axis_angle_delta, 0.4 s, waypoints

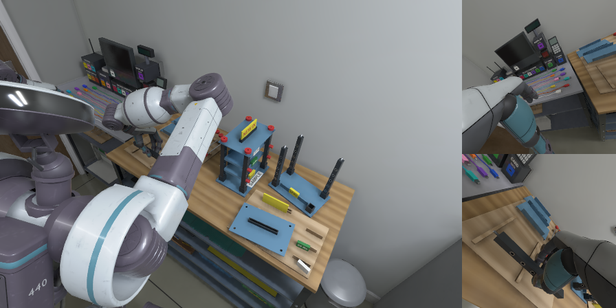R 624 100 94, -18 -26 -95, 94 -34 -8, 14, tips 22 40 153, 34 75 155, 9 75 155. L 600 551 243, -1 0 -100, -100 0 1, 119, tips 21 14 152, 30 -130 154, 6 -130 154. Base. Camera -126 -452 890, 72 16 -67, 26 -96 5

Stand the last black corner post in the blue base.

right position: -6.8 -12.3 5.5; rotation: 0.71 0.63 -0.32 14.8; gripper: 0.0; thumb: 0.1 1.5 -0.4; index: -0.1 -0.8 -0.2; middle: 0.0 -0.8 -0.3
left position: -0.1 -0.1 0.0; rotation: 0.75 0.66 0.04 0.1; index: 0.0 0.0 0.0; middle: 0.0 0.0 0.0
base: 0.0 0.0 0.0
